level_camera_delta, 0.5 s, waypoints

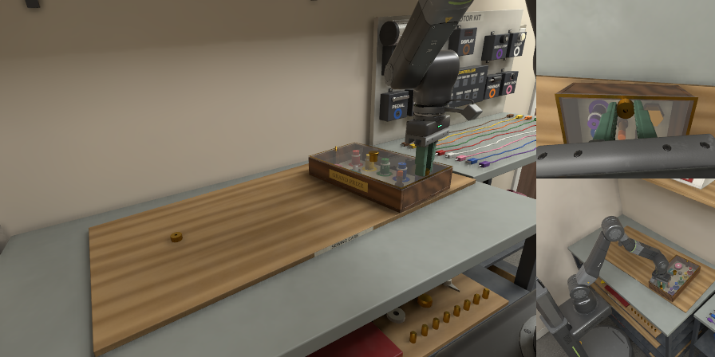R 347 289 689, 0 100 0, -78 0 -62, 22. Base. Camera 381, -3 38 93, 100 9 0

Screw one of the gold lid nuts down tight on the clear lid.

R500500500500542500515 B500500500
